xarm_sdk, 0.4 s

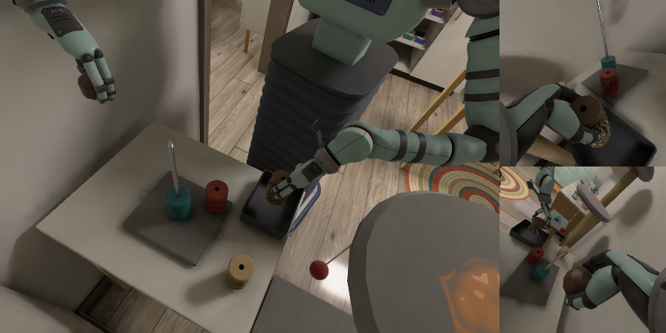R 615 -174 379, 0 0 -100, 9 100 0, 45, tips 13 10 105, 18 68 105, 3 67 105. L 383 118 136, 0 -41 -91, -100 1 0, 51, tips 13 -7 105, 18 -71 105, 4 -71 105. Base. Camera 766 217 672, -54 -28 -79, -62 77 15
right.set_servo_cartesian([615.2, -173.9, 378.7, -180.0, 0.2, 174.6])
right.set_gripper_position(469)
right.move_thumb(12.8, 10.3, 104.6)
right.move_index(17.7, 67.9, 105.4)
right.move_middle(3.1, 67.0, 105.4)
left.set_servo_cartesian([382.5, 118.1, 135.8, -179.8, -24.3, -90.5])
left.set_gripper_position(537)
left.move_thumb(12.7, -7.4, 104.5)
left.move_index(17.7, -70.9, 105.4)
left.move_middle(3.6, -70.9, 105.2)
base.move(0.0, 0.0, 0.0)

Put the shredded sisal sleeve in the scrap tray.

right.set_servo_cartesian([615.1, -173.9, 378.9, -180.1, 0.2, 174.6])
right.set_gripper_position(310)
right.move_thumb(13.3, 25.3, 102.6)
right.move_index(16.6, 57.4, 104.2)
right.move_middle(3.8, 62.9, 104.3)
left.set_servo_cartesian([382.4, 118.6, 87.4, -179.8, -24.3, -90.5])
left.set_gripper_position(372)
left.move_thumb(14.8, -36.0, 99.1)
left.move_index(17.4, -51.8, 102.8)
left.move_middle(3.9, -61.7, 103.6)
base.move(0.1, -0.1, 0.0)
